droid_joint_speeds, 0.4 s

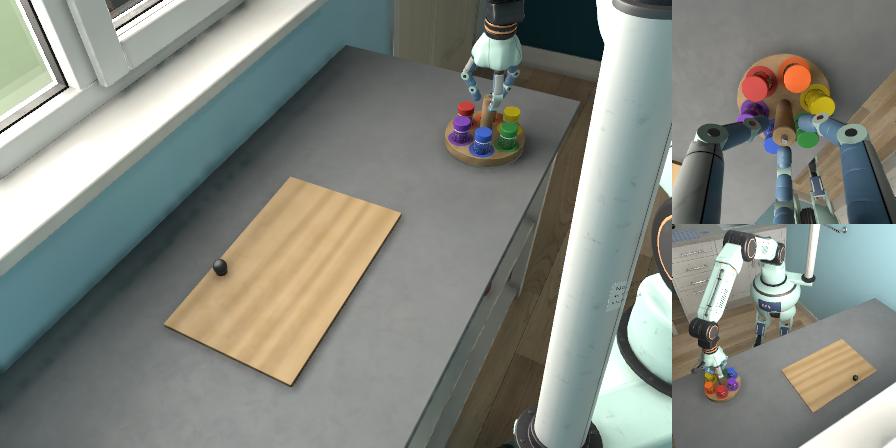R joints 7 50 67 1 54 129, 615 -82 121, 1 -1 -100, -73 -68 -1, 38, tips 0 -27 146, 24 13 146, -23 14 147. Torso joints 278. Base. Camera -308 482 854, 68 -16 -72, -29 -96 -6

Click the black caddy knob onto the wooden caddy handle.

[-0.18, -0.27, 0.22, -0.05, 0.04, 0.02, 0.73, 0.000, 0.000, 0.000, 0.000, 0.000, 0.000, 0.000, 0.000, 0.000, 0.000, 0.000, 0.000, 0.000]
